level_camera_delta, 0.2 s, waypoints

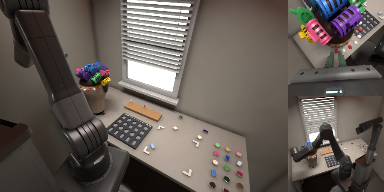R -403 411 720, 46 86 22, 41 1 -91, 14. Base. Camera 672, 4 56 83, 100 -6 0

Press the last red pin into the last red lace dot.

R499420485502507509514 B500500500
